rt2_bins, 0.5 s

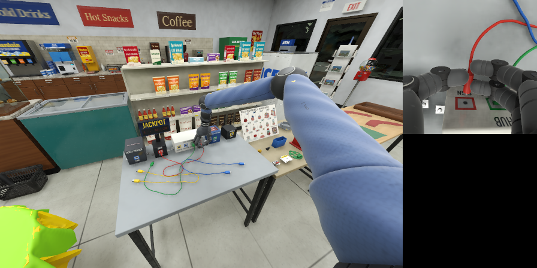R 915 -221 47, -3 13 -99, -23 96 13, 1, tips 0 -13 158, 15 9 160, -15 11 160. Base. Head -14 33. Camera 145 -27 685, 81 -20 -55, -24 -97 0

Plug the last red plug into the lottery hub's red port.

0 138 130 129 122 131 126 255 128 128 128 128 128 128 128 128 128 128 128 128 128 128
